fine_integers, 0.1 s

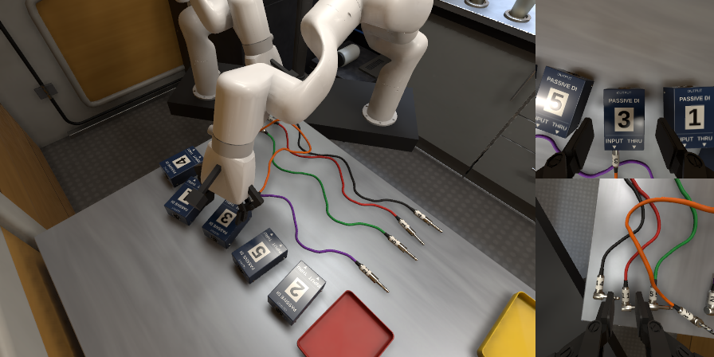R 302 -26 73, 17 30 -94, 87 -48 0, 28. L 677 -54 86, 29 -11 -95, -35 -94 0, 79. Camera 991 103 632, -59 -12 -80, -21 98 1
30217,-2564,7323,-25273,-14891,-4444,2761,67697,-5365,8608,29964,-5397,4776,7868

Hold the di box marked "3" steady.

30677,-2021,4923,-25347,-14787,-4457,2761,69049,-5855,6208,29962,-5396,4780,7865
